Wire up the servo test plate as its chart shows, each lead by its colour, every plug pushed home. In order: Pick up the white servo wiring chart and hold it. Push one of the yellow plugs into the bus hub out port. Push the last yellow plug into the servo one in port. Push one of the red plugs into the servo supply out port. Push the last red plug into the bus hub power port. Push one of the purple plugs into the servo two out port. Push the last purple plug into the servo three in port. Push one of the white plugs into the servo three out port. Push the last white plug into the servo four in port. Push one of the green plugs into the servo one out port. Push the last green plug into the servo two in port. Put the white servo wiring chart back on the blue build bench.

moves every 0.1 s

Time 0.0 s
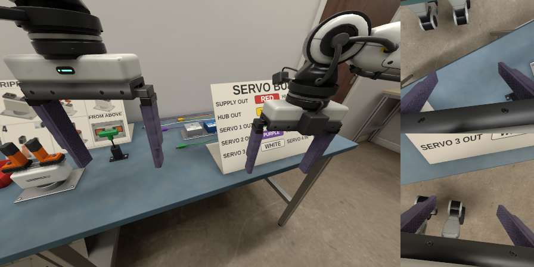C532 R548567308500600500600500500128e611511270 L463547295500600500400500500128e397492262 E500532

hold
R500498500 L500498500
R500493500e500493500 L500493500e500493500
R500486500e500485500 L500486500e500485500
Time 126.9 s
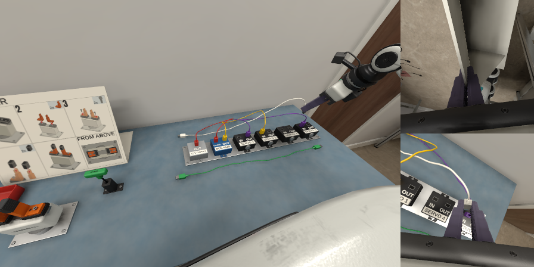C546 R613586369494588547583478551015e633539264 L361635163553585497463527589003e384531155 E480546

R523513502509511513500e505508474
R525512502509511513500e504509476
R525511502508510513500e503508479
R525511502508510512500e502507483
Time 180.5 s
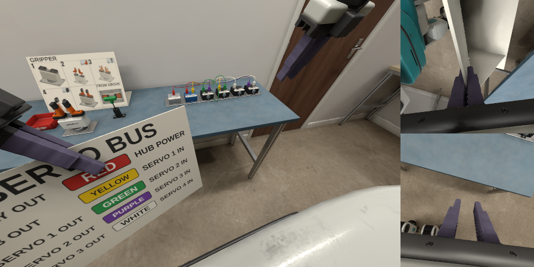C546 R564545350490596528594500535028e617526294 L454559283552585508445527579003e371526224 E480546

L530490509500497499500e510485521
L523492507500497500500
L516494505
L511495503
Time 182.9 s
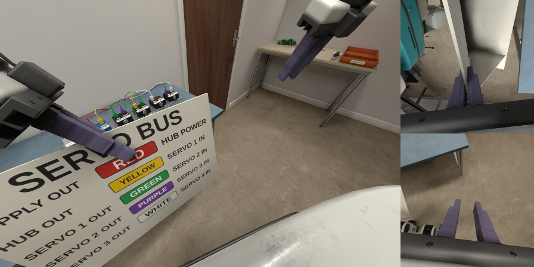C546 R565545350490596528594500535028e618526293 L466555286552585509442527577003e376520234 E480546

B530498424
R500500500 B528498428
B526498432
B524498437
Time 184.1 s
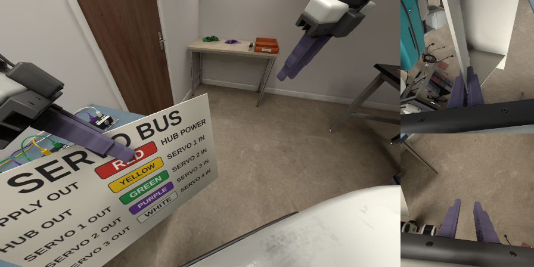C546 R564545350490595528594500535028e617526293 L466555286552585510442527577003e376520234 E480546

B514501520
B524501534
R498501502 B534501547
R498501502 L498500501 B541502558
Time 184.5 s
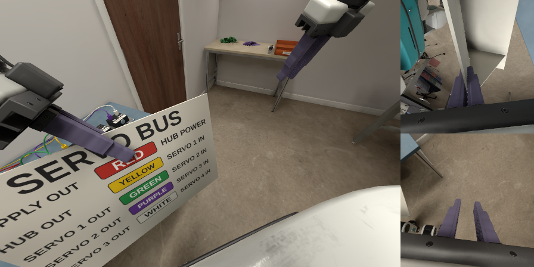C546 R564545350490595528594500535028e617526294 L466555286552585510442527577003e375520234 E480546

B546503565
R498500500 B549503569
L499499500500499500500 B550503571
B549503570
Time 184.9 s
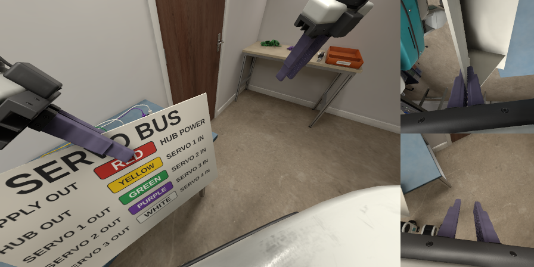C546 R564545350490596528594500535028e617526294 L466555286552585510442527577003e375520233 E480546

B546503566
B541503558
B534502548
B525501537
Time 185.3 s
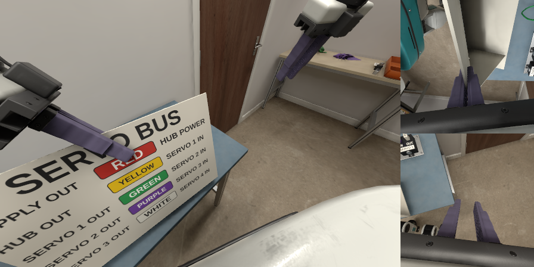C546 R564545350490596527594500535028e619526290 L466555286552585510441527576003e376520233 E480546

R502499499 B515500523
R502499498 L502499498 B506500509
R503499498 L502499499500501500500
hold
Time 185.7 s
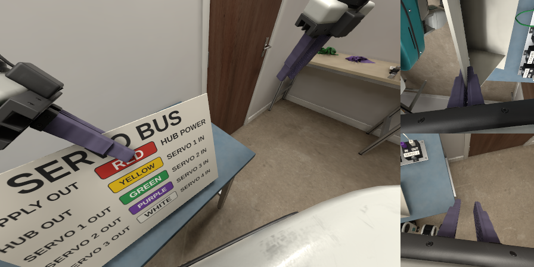C546 R564545350490596528594500535028e617526294 L466555286552585510442527577003e375520233 E480546

L500499500
R499500500
hold
hold
L499501499499500499500
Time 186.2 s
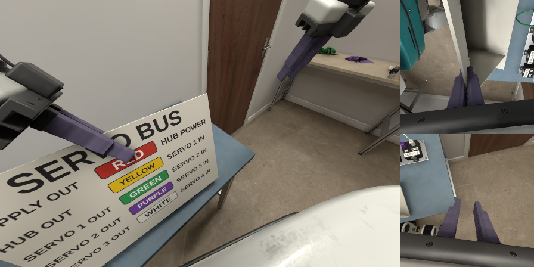C546 R564545350490596528594500535028e617526293 L466555286552585510442527577003e376520233 E480546

L499504497498499498500
L498508495495498496500
L496512493493498495500
L495513493493498495500
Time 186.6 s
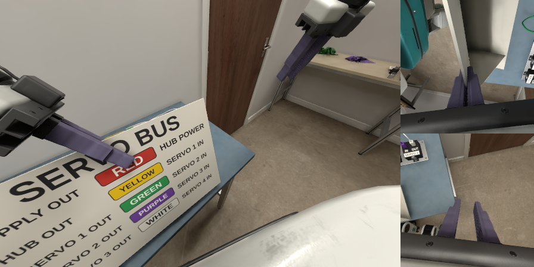C546 R564545350490596528594500535028e617526293 L465559284557582505442535574003e374524231 E480546

L496514493493498495500
L495514496493498495500
L494513499494499495500
L491511505495499497500
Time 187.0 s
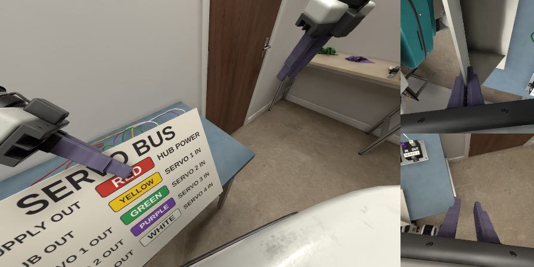C546 R564545350490596528594500535028e617526293 L463564282562578499443546569003e372530228 E480546

L489509510497499498500
L488505514
L487502515
L488501514
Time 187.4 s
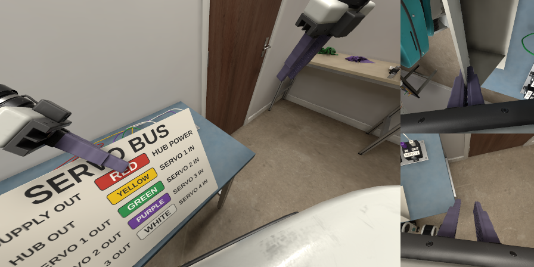C546 R564545350490596528594500535028e617526293 L458568287565576497444550566003e372532229 E480546

L490501513e502499505
L493500509e502497504
L496500505
L498500502
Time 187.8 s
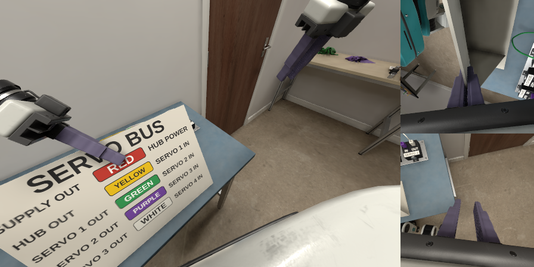C546 R564545350490596528594500535028e617526293 L454568292564576497444549567003e373532231 E480546

hold
L500499500499500499500
hold
hold
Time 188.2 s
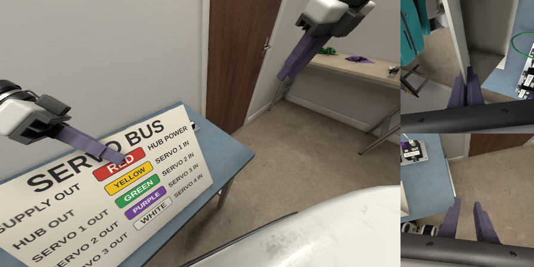C546 R564545350490596528594500535028e617526294 L454568292565576497444550566003e373532231 E480546

hold
hold
L500499499
hold
L501499499
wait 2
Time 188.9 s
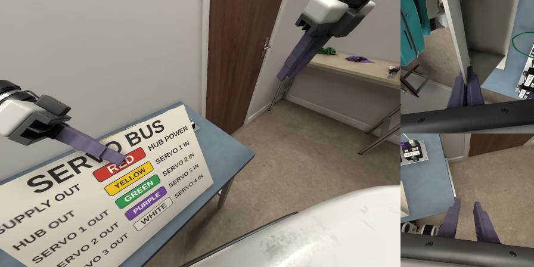C546 R564545350490596528594500535028e617526293 L454568292565576497444550566003e373532231 E480546

hold
L500500500500500500540
L500500500500500500540
L500500499500500500540
L500499499500500500540
L500500500500500500529
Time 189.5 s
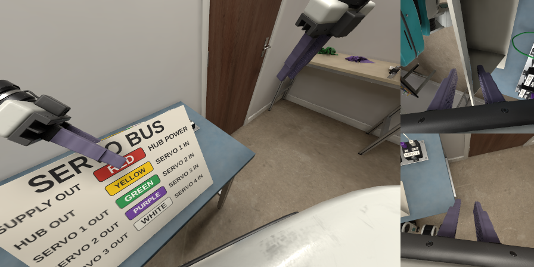C546 R564545350490596528594500535028e617526294 L454568292565576497444550566043e372532231 E480546

hold
hold
hold
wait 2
L499498501
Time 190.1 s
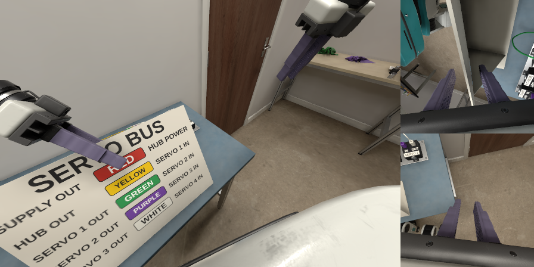C546 R564545350490596528594500535028e617526294 L454568292565576497444550566050e372532231 E480546

L497494502
L495487505
L493480509
L491474509
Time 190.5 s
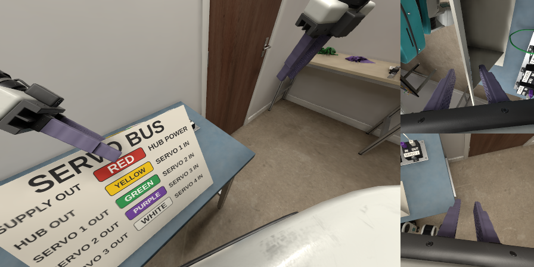C546 R564545350490596528594500535028e617526294 L452563294565576497444550566050e373530232 E480546

L489469506
L490468498e502486500
L491470488e499486492
L493475479
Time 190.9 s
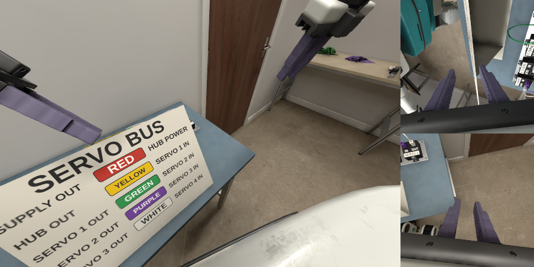C546 R564545350490596528594500535028e617526293 L448549293565576497444550566050e374525232 E480546

L496481473
L497487475
L498491481
L500495489
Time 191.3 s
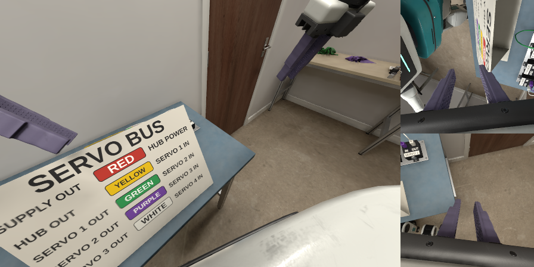C546 R564545350490596528594500535028e617526294 L446543283565576498444549566050e371524224 E480546

hold
L500500499
hold
hold
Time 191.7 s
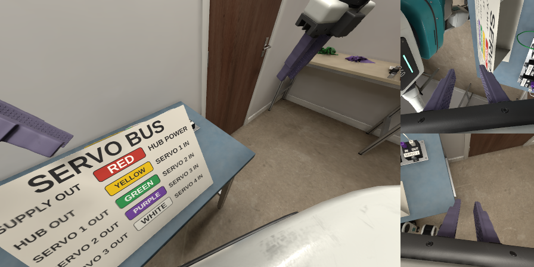C546 R564545350490596528594500535028e617526294 L446542282565576497444550566050e371524224 E480546

hold
hold
hold
hold
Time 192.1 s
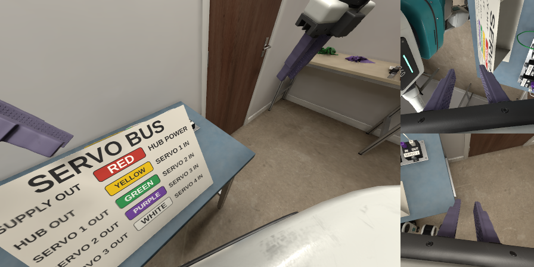C546 R564545350490596528594500535028e617526294 L446542282565576497444550566050e371524224 E480546

done
